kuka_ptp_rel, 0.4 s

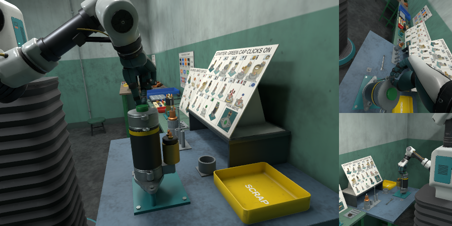R joints 32 43 88 76 -103 -63, 484 -396 253, 7 -5 -100, 29 96 -3, 4, tips 15 37 124, 24 54 125, 7 57 125, -10 43 56, -22 42 51. Torso joints 446. Base. Camera 461 -959 361, 17 95 -25, 98 -20 -7

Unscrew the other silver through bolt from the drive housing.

PTP_REL {A1 -16.96, A2 7.14, A3 18.67, A4 -14.40, A5 24.61, A6 45.13}
GRIP(10.3)
SET_thumb({thumb_x -0.1, thumb_y -0.8, thumb_z 0.0})
SET_index({index_x 0.0, index_y 1.8, index_z 0.1})
SET_middle({middle_x 0.0, middle_y 1.7, middle_z -0.6})
